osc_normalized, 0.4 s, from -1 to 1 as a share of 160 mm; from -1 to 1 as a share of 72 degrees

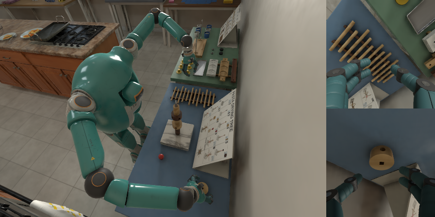R 602 -312 71, 31 45 -84, -83 56 0, 72, tips 0 -45 145, 12 44 147, -12 44 146. L 392 397 189, 17 -1 -99, 71 70 12, 38, tips 0 28 146, 12 -27 147, -12 -27 147. Base. Camera 549 -512 902, -27 58 -77, 95 31 -10

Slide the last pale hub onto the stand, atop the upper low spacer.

[-0.015, 0.001, -0.164, 0.000, 0.000, -0.007, -0.15, 0.000, 0.000, 0.000, 0.000, 0.000, 0.000, 0.000, 0.000, 0.000, 0.000, 0.000, 0.000, 0.000, 0.000, 0.000, 0.39, 0.000, 0.000, 0.000, 0.000, 0.000, 0.000, 0.000, 0.000, 0.000, 0.000, 0.000, 0.000]
